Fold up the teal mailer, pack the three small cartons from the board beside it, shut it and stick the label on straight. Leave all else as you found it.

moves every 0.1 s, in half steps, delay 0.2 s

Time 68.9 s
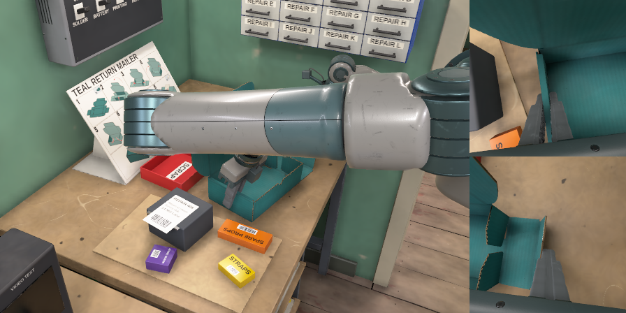C533 R553685546462592498561527575000e655642517 L502690483477595518562500578009e474586409

R458426449521500484500
R466444458516500488500
hold
hold
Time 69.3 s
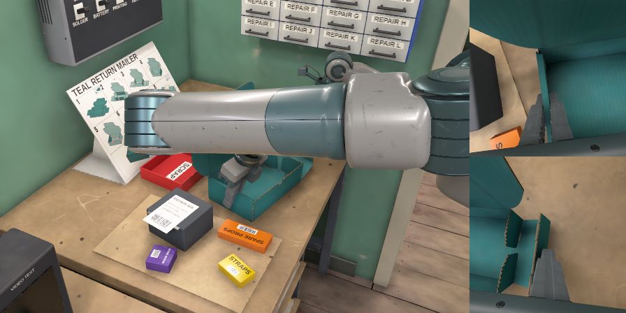C533 R548676541467594505562517577000e647640519 L502690483477595518562500578009e474586409

hold
hold
hold
R480486480502500499518
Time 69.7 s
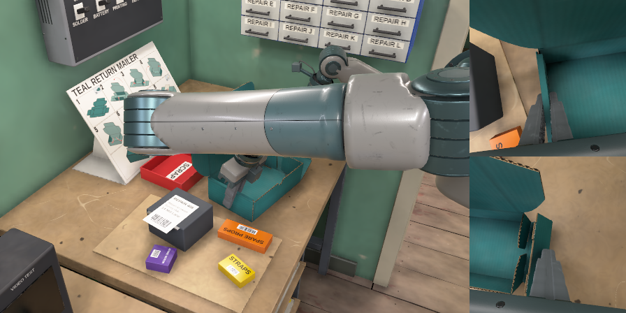C533 R546673539469595508562514577000e645640519 L502690483477595518562500578009e474586409

R463474461502498499522
R450478443497498503500
R450492443491498508520
R462512456485500513500
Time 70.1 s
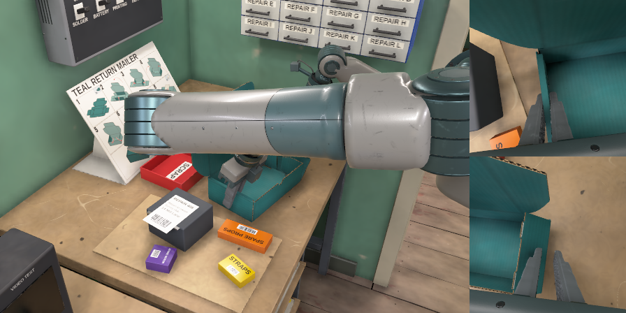C533 R543671535469595508562514577022e641639518 L502690483476595518562500578009e474586409

R478524474482500516509
R488530486478502517500
R494530490479500516504
R488526484484500512500
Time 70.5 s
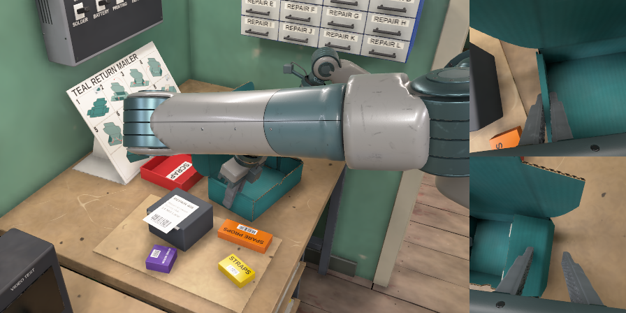C533 R537673529463593500560524576050e640643514 L502690483477595519562500578009e474587409

R483520478494500505485
R486514481503500497500
R498510491513500491486
R512514495528502489500
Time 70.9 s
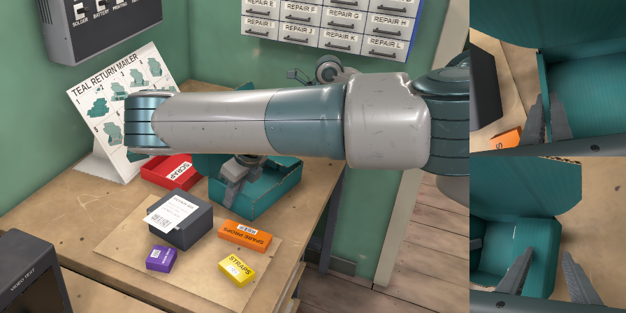C533 R535676526457590492558534574039e641645511 L502690483477595518562500578009e474587409

R522524492539504490495
R532538482544504493500
R536548474546504497500
R537550473543502500497
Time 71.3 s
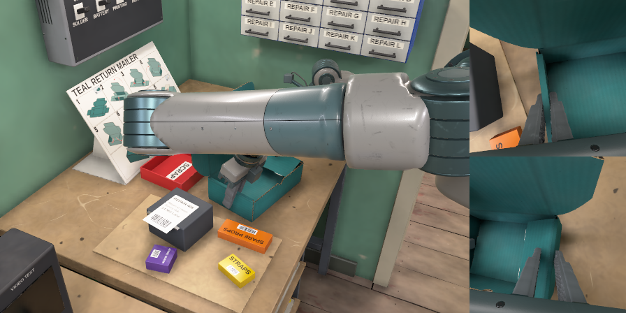C533 R537679525462592510561517577023e642646510 L502690483477595519562500578009e474586409

R534546475537502502500
R527532485525500502500
R519518494516500500491
R511504501509500498500
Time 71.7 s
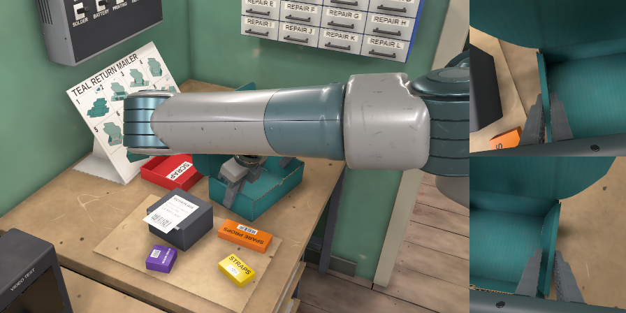C533 R542685522461588528562502578020e650651504 L502690483477595519563500578009e474586409

R510502502506500495492
hold
hold
hold
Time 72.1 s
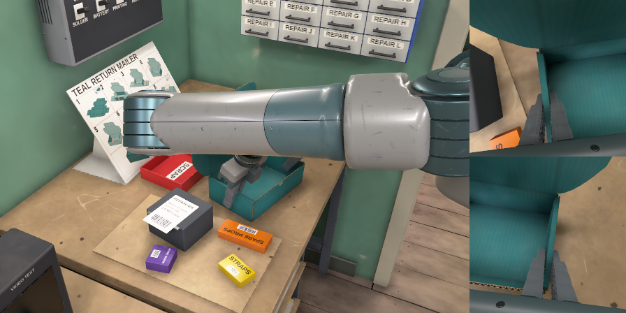C533 R543686522461586533562499578009e650652503 L502690483477595519563500578009e474586409

R504502499502498496497
R504504499500498497500
R504506499499498498500
R504508499
hold
